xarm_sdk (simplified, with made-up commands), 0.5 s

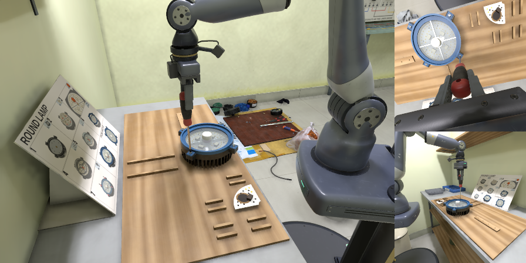R 519 66 244, 0 0 -100, -42 91 0, 31. Camera 384 696 545, 15 -84 -52, -99 -16 -2
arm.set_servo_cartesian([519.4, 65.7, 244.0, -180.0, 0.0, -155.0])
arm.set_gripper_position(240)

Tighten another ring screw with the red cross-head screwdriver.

arm.set_servo_cartesian([519.9, 62.2, 242.4, -180.0, -0.1, -216.6])
arm.set_gripper_position(166)
